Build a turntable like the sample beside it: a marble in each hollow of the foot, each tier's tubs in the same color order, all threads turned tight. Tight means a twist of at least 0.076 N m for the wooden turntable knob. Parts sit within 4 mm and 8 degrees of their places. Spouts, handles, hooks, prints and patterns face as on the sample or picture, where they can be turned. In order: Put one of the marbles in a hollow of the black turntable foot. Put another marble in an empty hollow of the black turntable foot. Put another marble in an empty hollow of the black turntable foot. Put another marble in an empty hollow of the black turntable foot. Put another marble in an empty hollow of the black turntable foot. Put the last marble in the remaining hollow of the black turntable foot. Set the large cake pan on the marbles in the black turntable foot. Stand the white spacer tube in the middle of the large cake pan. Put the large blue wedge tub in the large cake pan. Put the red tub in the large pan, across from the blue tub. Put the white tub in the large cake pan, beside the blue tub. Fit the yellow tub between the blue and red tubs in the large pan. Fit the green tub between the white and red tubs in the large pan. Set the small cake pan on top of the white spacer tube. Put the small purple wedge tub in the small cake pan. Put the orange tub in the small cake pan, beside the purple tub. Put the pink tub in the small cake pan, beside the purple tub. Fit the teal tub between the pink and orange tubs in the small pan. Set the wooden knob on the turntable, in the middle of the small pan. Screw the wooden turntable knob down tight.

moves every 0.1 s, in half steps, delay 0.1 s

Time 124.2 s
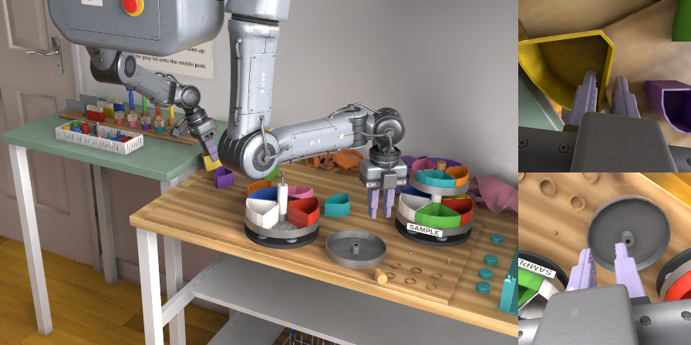C524 R573674579500600500402500481024e498617536 L468696714537593499546480413005e410604647

hold
hold
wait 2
L500484500
L500466497
L502448483
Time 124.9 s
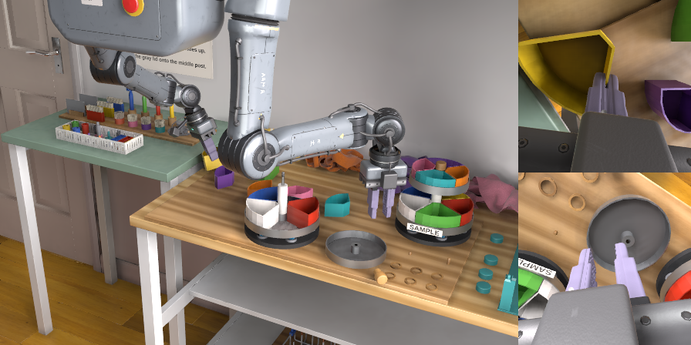C524 R573674579500600500402500481024e498617536 L468694714537593499546480413001e410605645

L501442463501498502500
L497460436502496506500
L497482410503494507500
L497494397503494507500
L497500394503494507500
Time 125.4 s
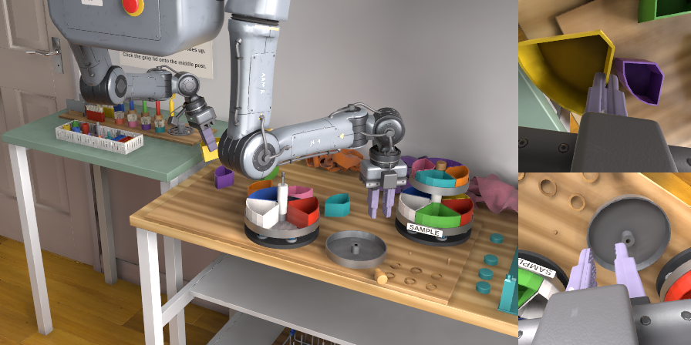C524 R573674580500600500402500481024e498617536 L468684700534594502549484414001e407613627

L497502397503494507500
L498502396502494509500
L498502396502494509500
L497502397503494507500
L497500397503494507500
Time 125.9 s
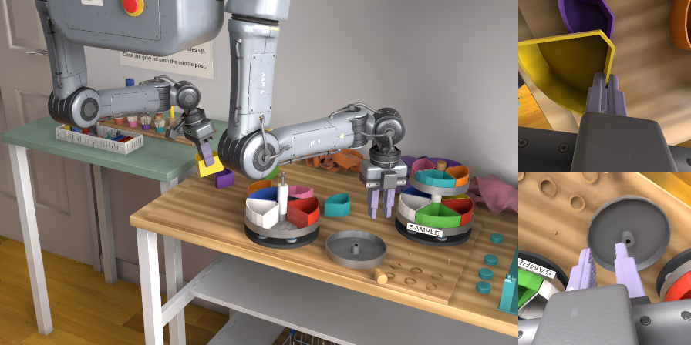C524 R573674579500600500402500481024e498617536 L467684668525597507556491417001e389617601

L497500397503494507500
L498502396503494507500
L498506399502494509500
L497524417501496507500
L498542440501498504500
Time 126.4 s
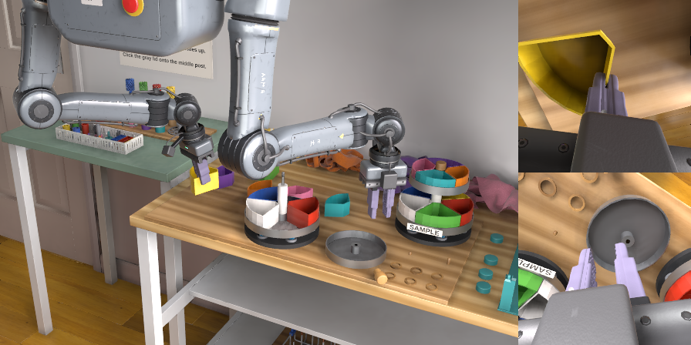C524 R573674579500600500402500481024e498617536 L466684642518598511561498421001e374615602

L499544467501498502500
L500538487
L500522497500500500500
L500506500
hold
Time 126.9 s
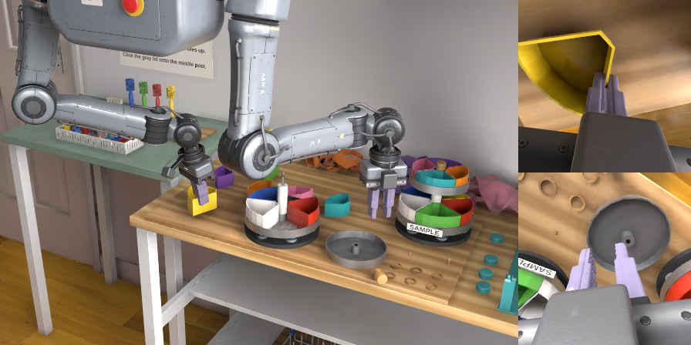C524 R573674579500600500402500481024e498617536 L466694633515598512562500422001e373614607

hold
L501504502
L501510502
L501512502
L500512500500500500523
hold
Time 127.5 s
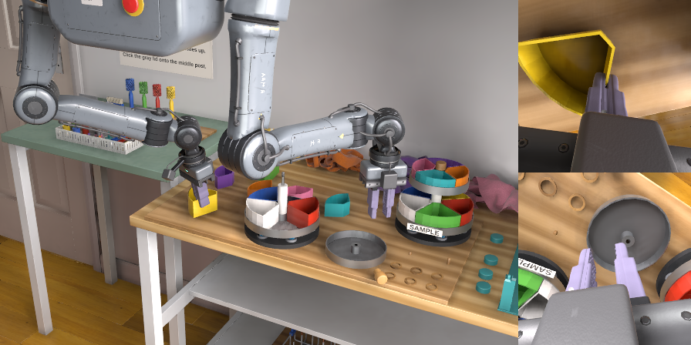C524 R573674579500600500402500481024e498617536 L466696634515598512562500422001e373615607

hold
hold
hold
hold
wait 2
L496486498
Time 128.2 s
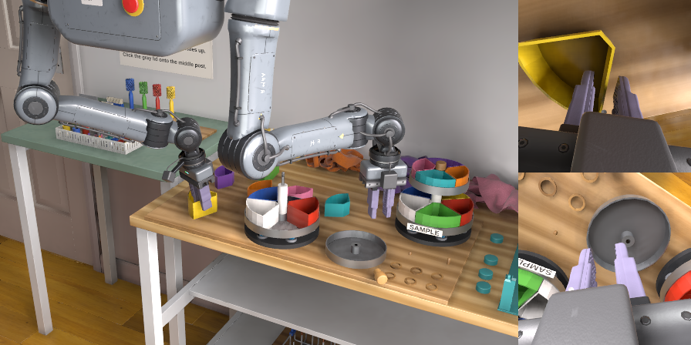C524 R573674579500600500402500481024e498617536 L466697634515598512562500422024e374615607

L495470497
L493462495
L495462497500498500500
L493474501500490500500
L493492503500482500500
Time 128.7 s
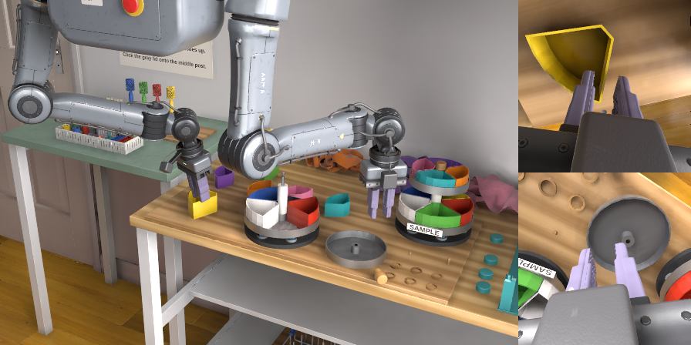C524 R573674579500600500402500481024e498617536 L465689633516598512563500422024e370614606

L492500506500474500500
L489500509500468500500
L488500510500466500500
L488500510500466500500
L488500510500464500500
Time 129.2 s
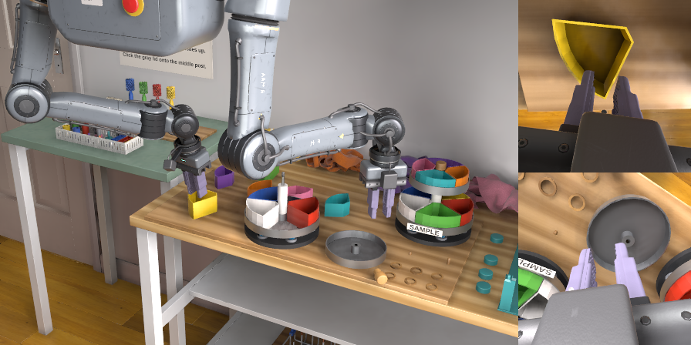C524 R573674579500600500402500481024e498617536 L462688635512598516580500441024e369614606

L488500510501464502500
L488500507501466502500
L488500510500466500500
L486500508500464500500
L488500507500464500500
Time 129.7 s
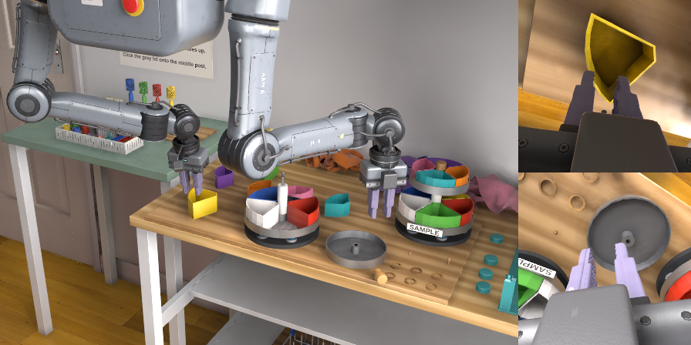C524 R573674579500600500402500481024e498617536 L458688638505598519597500474024e370614608

L489500509500466500500
L488500507500468500500
L491500505500476500500
L495500504501486502500
L498500501501494502500
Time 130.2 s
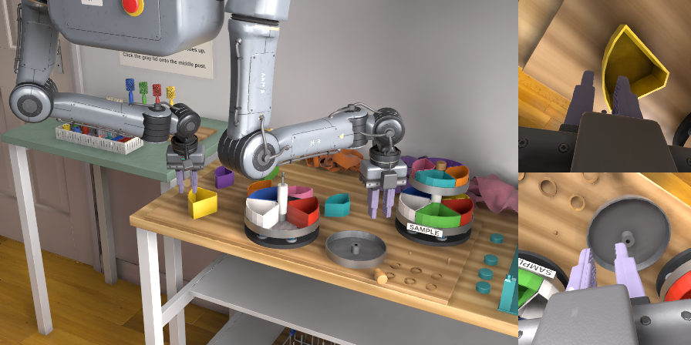C524 R573674579500600500402500481024e498617536 L455688639500598520600500502024e372614609

L500500503500498500500
hold
hold
L500508503
L500518503e502502493
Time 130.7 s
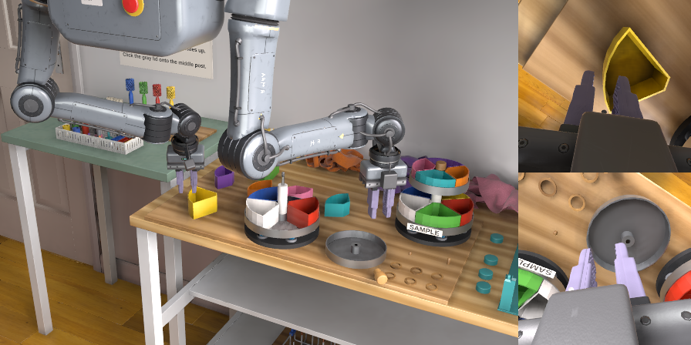C524 R573674579500600500402500481024e498617536 L455688640499598520600500504024e372614609

L499530506e507504487
L500538510e512504480
L501532507
L500520503
L498510501
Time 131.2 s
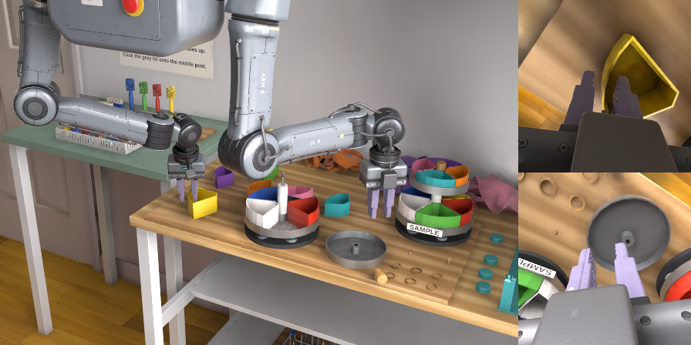C524 R573674579500600500402500481024e498617536 L455696642499598520600500504024e375615605

hold
hold
L500498500500500500476
L500500500
L501500502
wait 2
